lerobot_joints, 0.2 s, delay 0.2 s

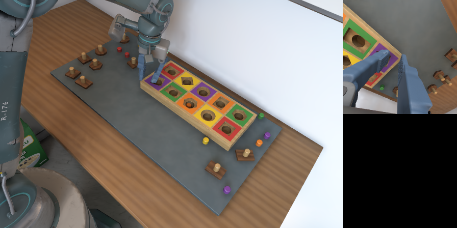R joints 6 23 102 7 57 -24, 547 -27 79, -3 10 -99, -25 96 11, 26. Torso joints 27. Base. Camera 17 -361 659, 58 24 -78, 48 -88 9
{"j1.pos": 5.6, "j2.pos": 23.1, "j3.pos": 102.0, "j4.pos": 6.7, "j5.pos": 57.4, "j6.pos": -24.1, "grip.pos": 29, "t1.pos": 27.1, "forward.pos": 0.0, "left.pos": 0.0, "turn_left.pos": 0.0}

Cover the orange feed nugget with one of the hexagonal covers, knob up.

{"j1.pos": -5.8, "j2.pos": 22.9, "j3.pos": 102.1, "j4.pos": 4.2, "j5.pos": 56.6, "j6.pos": -20.6, "grip.pos": 29, "t1.pos": 27.1, "forward.pos": 0.1, "left.pos": 0.0, "turn_left.pos": 0.0}
